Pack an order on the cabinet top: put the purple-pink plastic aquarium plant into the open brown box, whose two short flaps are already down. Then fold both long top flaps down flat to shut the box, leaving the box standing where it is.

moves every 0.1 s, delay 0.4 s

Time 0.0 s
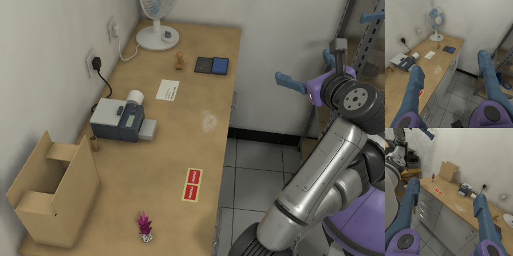C546 R631633478409507458458496591100e704701530 L559616411477529593590471531100e531658322

hold
L494505499499498500500
L485512498498495499495
L474521497497492498500
L465529495495489498497
L461534494494487497500
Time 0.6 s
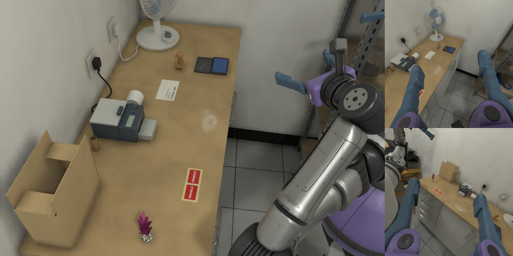C546 R631633478409507458458496591100e704701530 L559616411476529593590471532100e531658322

L460535492493487497497
L464531491494487497500e484530533
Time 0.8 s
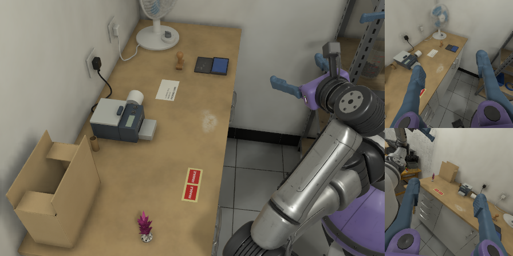C546 R631633478409507458458496591100e704701530 L555620410473531591588471536095e529660324

L470527491495488498500e494527516
L474524491495490498500e503524500
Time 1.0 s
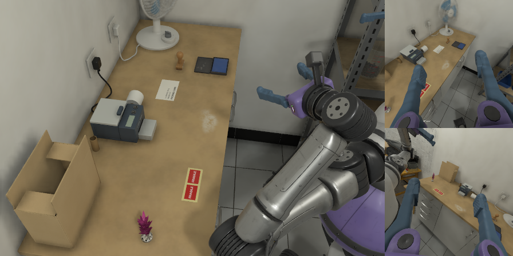C546 R631633478409507458458496591100e704701530 L547627409466535587584471545092e523666331

L475523491495490498496e509523488
L474524490495490498500e513523484
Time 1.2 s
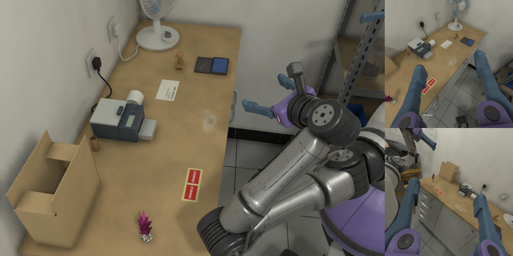C546 R631633478409507458458496591100e704701530 L538634408459539582579471554089e517674340

L475524490495490498500e513524484
L473527489494489498497e515524484
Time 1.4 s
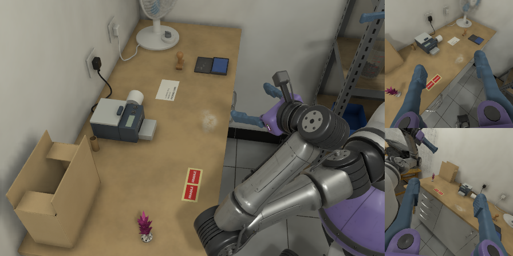C546 R631633478409507458458496591100e704701530 L532640406453542577574471561089e515680345

L468531485493487498500e519527483
L465535482493486497496e522529484
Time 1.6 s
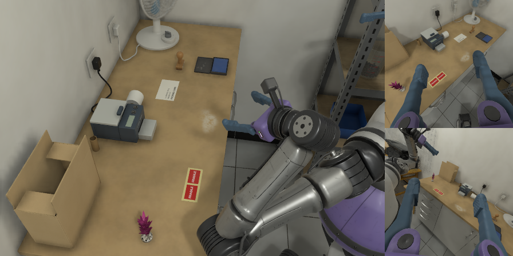C546 R631633478409507458458496591100e704701530 L527645404448546572569472567085e517685343

L465537481493485497500e524527484
L467537480493484497496e527521479
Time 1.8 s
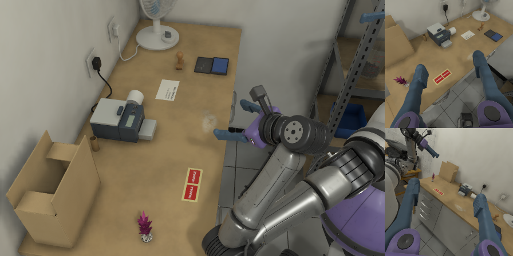C546 R631633478409507458458496591100e704701530 L521650402444549567563474573082e520691340

L468536478493484497500e531513473
L469536477493484497496e532505470
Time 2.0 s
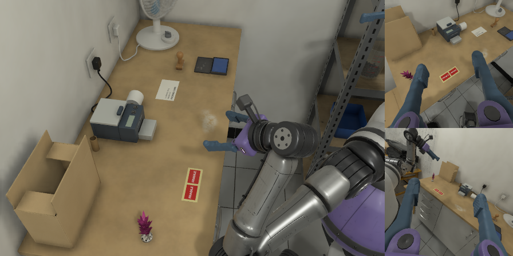C546 R631633478409507458458496591100e704701530 L513657398439553558555477580079e524697336

L470536476493484497500e531497469
L472535476493484497496e526493475
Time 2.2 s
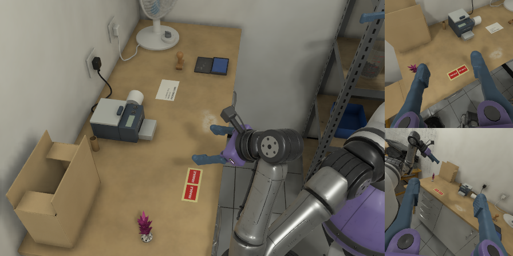C546 R631633478409507458458496591100e704701530 L506666394434558548545480587075e529703333

L474535476493484497500e519495484
L476533477493484497497
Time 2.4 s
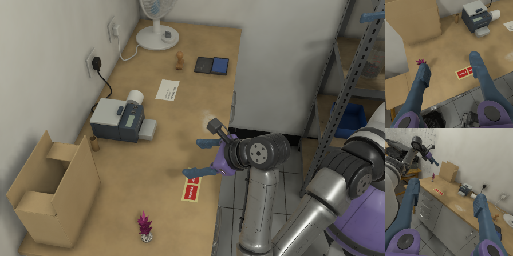C546 R631633478409507458458496591100e704701530 L499673389430562537534483593071e536707327

L480531478494485497500
L485525482495488497500
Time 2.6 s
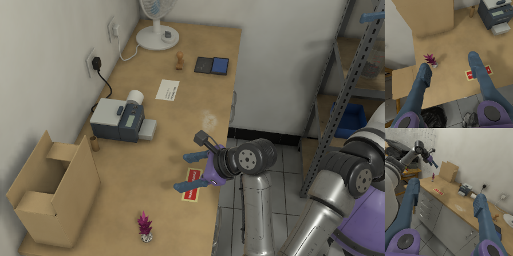C546 R631633478409507458458496591100e704701530 L492681384428565525522488597067e543706320

L490516488496492498500
L495508494498496499500
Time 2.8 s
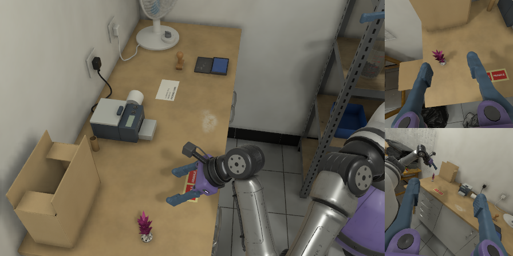C546 R631633478409507458458496591100e704701530 L487689378428568512510493599063e547705316

hold
hold
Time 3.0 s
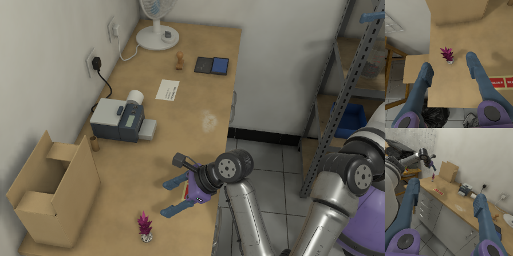C546 R631633478409507458458496591100e704701530 L482695374428570501499497600063e549705315

hold
L490507501500500498496
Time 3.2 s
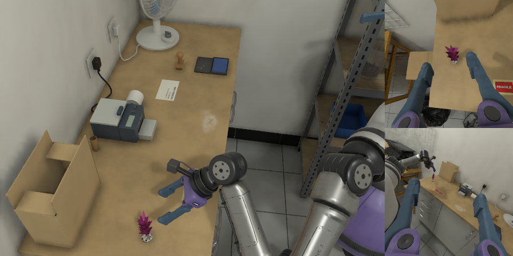C546 R631633478409507458458496591100e704701530 L481698371429571496494500600063e549704314

L480514502500500495491
L473520503501500493500
L471523502501500493489
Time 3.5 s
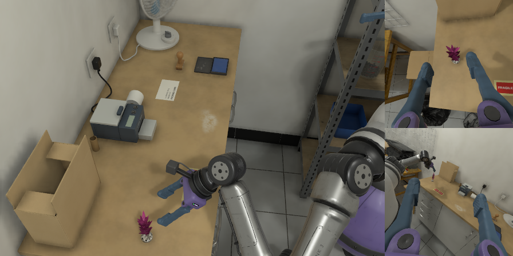C546 R631633478409507458458496591100e704701530 L480698371429571496494500600063e550704314

L478522501500501495500
L487520501500501498497
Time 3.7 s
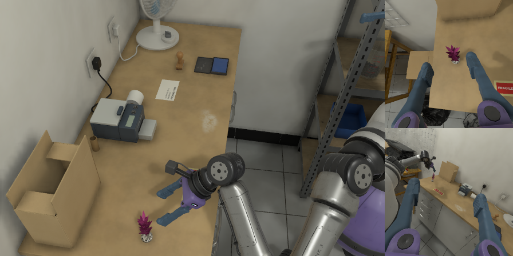C546 R631633478409507458458496591100e704701530 L479699371430572496494500600063e549704314

L493516500
L496511499e503499497
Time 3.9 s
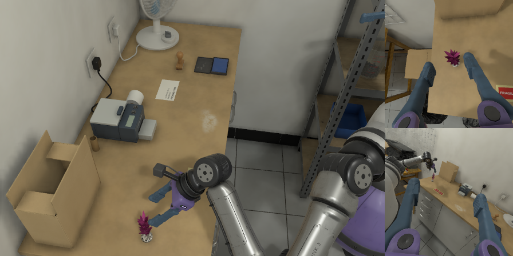C546 R631633478409507458458496591100e704701530 L473704372434575496494500600054e546702315

L498506500
hold
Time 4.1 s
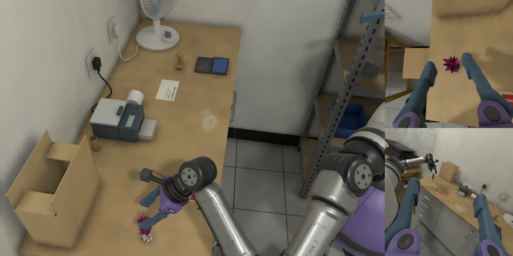C546 R631633478409507458458496591100e704701530 L467709372438578496494500600049e544701316

hold
L500500500500500500479
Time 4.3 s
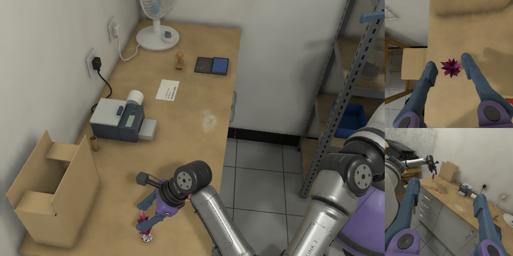C546 R631633478409507458458496591100e704701530 L466712372438578496494500600046e545701316

hold
hold
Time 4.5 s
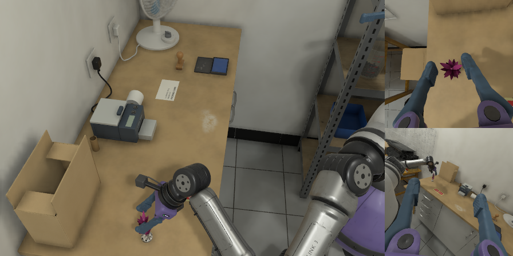C546 R631633478409507458458496591100e704701530 L465714372438578496495500600046e545701315

hold
hold
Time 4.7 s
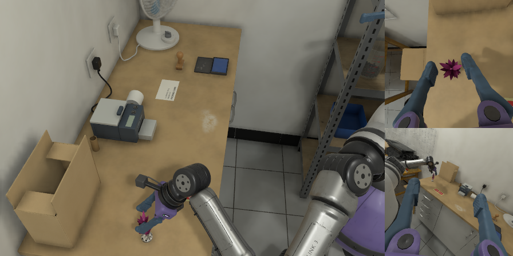C546 R631633478409507458458496591100e704701530 L465714372438578496495500600046e545701315

hold
L501486500
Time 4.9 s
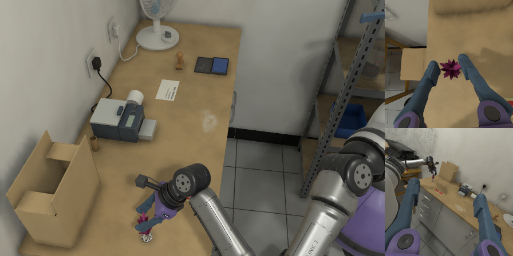C546 R631633478409507458458496591100e704701530 L465714372438578496495500600028e545701315

L501472501
L495462503
L487456505500501500500
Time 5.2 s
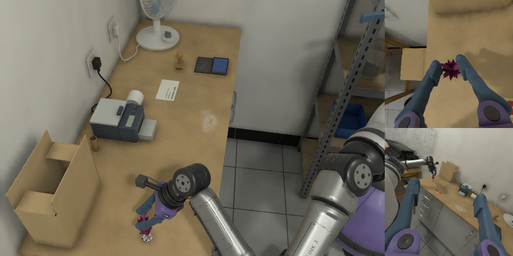C546 R631633478409507458458496591100e704701530 L465714372438578496495500600027e545701315

L480454508500502501500
L475453510500502501500
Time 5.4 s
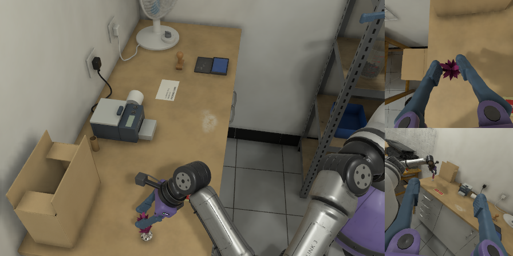C546 R631633478409507458458496591100e704701530 L465710372438578496495500600027e545700316

L474453510500502501500
L474453510500503502500
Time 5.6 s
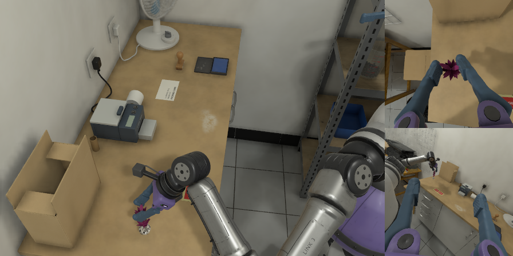C546 R631633478409507458458496591100e704701530 L464701373438578497495500600027e541698317

L474454509500503502500
L473454510500503502500
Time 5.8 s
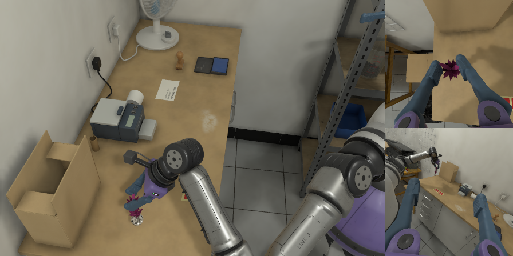C546 R631633478409507458458496591100e704701530 L459691375437578498497500600027e535693320

L472454511500502502500
L470457511500502502500
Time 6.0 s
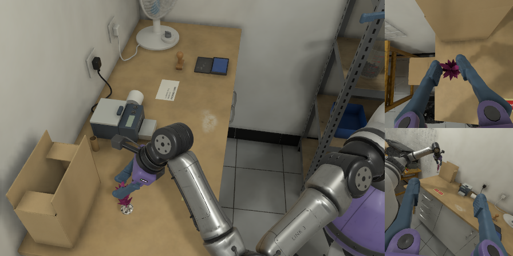C546 R631633478409507458458496591100e704701530 L453680377437577499498500600027e529685324

L465464513500504503500
L458473516500505503500
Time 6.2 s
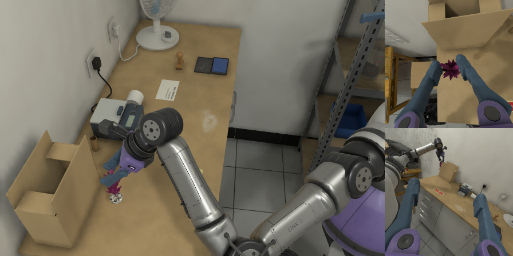C546 R631633478409507458458496591100e704701530 L447670379436577500501500600027e525678328

L452484518500505503500e490470533
L450494519500505504500
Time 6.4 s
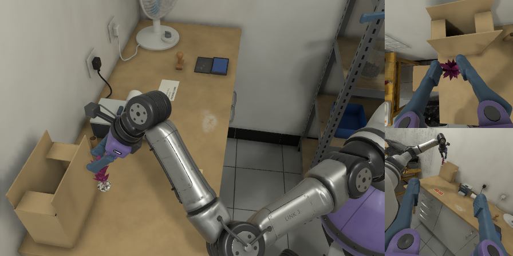C546 R631633478409507458458496591100e704701530 L441660382435576502502500600027e521669333

L451501518500505504500
L456501516500505503500
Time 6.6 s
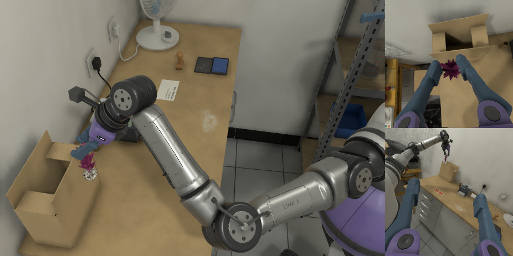C546 R631633478409507458458496591100e704701530 L433653385434575504506500600027e519660338

L468501512500504503500
L479501508
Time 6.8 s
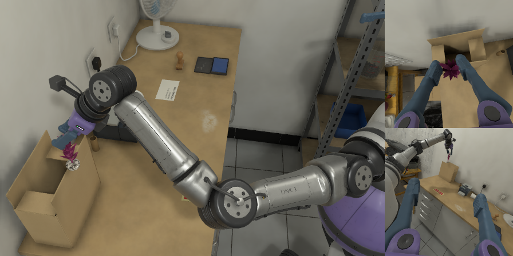C546 R631633478409507458458496591100e704701530 L422649389433574507510500600027e516652346

L489502502500501502500
hold
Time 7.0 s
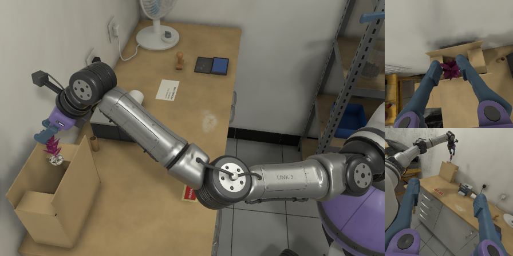C546 R631633478409507458458496591100e704701530 L412650393432573509513500599027e515647355

hold
hold
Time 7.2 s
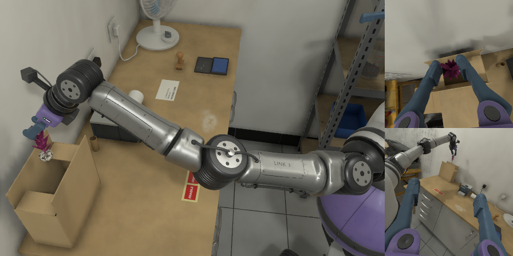C546 R631633478409507459458496591100e704701530 L406650396431572511516500599027e513643365

L500500500
hold
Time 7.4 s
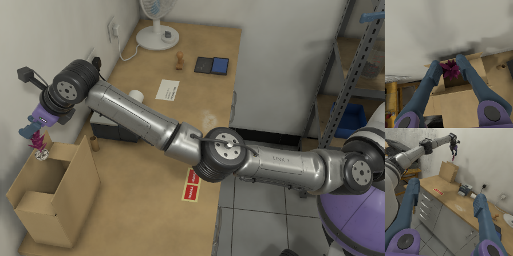C546 R631633478409507458458496591100e704701530 L404650396431571512517500599027e513643369

L499507500500500499500
L497519500500500498500
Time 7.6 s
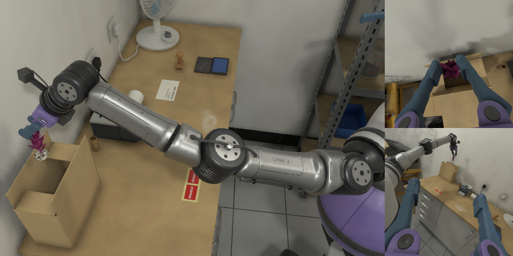C546 R631633478409507458458496591100e704701530 L404650396431571512517500599027e513643369

L493533500500500497500
L491544501500500496500
L491549502499500496500
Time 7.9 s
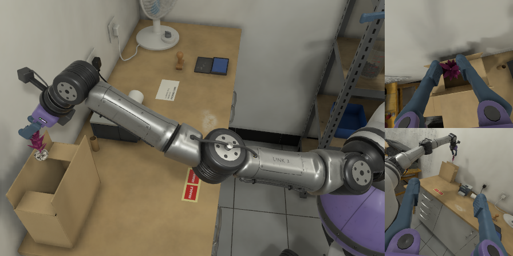C546 R631633478409507458458496591100e704701530 L404650396431571511517500599027e513643369

L490550501499500496500e497513510
L490548501500500497500e496512512
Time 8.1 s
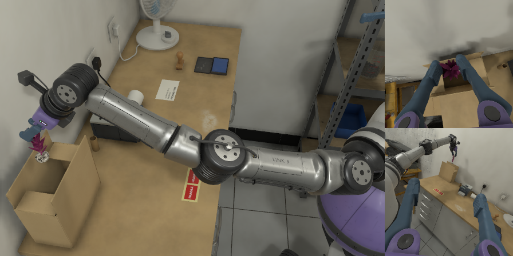C546 R631633478409507458458496591100e704701530 L404654396432572511517500599027e513644369

L491544502e495513510
L493540501500500499500e497511510
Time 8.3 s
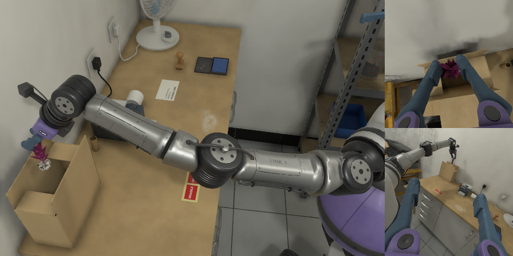C546 R631633478409507458458496591100e704701530 L402663396434574511517500599027e511648369

L496532500500500498500e499506511
L500525501500501498500e499501507
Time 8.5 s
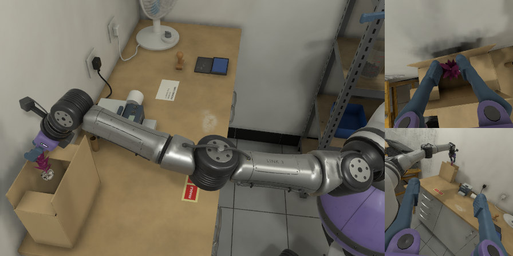C546 R631633478409507458458496591100e704701530 L400675396436576510516500599027e510651371

L502522500500500498500e500500504
L503521500500500497500e501502504
